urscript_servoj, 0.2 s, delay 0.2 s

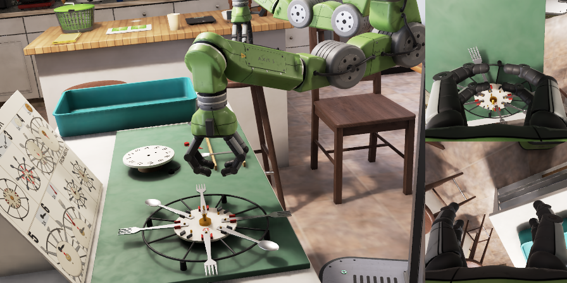R joints 32 18 65 35 105 165 -17, 516 -465 985, 0 0 -100, 0 100 0, 126, tips 18 -74 147, 18 74 147, -18 74 147, -18 -74 147. L joints 36 -20 91 38 53 -139 19, 417 442 901, 0 1 -100, -100 -3 0, 21, tips 18 19 130, 18 -18 131, -18 -18 131, -18 18 130. Torso joints 681. Base. Camera 170 1389 1362, 24 -90 -37, -97 -23 -8
servoj([0.5526, 0.3199, 1.1350, 0.6120, 1.8272, 2.8817, -0.2962]) # right
rq_move(0) # right
set_thumb([0.018, -0.074, 0.147]) # right
set_index([0.018, 0.074, 0.147]) # right
set_middle([-0.018, 0.074, 0.147]) # right
set_ring([-0.018, -0.074, 0.147]) # right
servoj([0.6237, -0.3552, 1.5885, 0.6681, 0.9165, -2.4249, 0.3325]) # left
rq_move(212) # left
set_thumb([0.018, 0.019, 0.130]) # left
set_index([0.018, -0.018, 0.131]) # left
set_middle([-0.018, -0.018, 0.131]) # left
set_ring([-0.018, 0.018, 0.130]) # left
set_torso([0.681])
set_base([0.000, 0.000, 0.0000])

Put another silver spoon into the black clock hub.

servoj([0.5528, 0.3200, 1.1342, 0.6125, 1.8279, 2.8818, -0.2962]) # right
servoj([0.3125, -0.5161, 1.6283, 0.8133, 0.9749, -2.4894, -0.0307]) # left
set_index([0.018, -0.019, 0.131]) # left
set_middle([-0.018, -0.019, 0.131]) # left
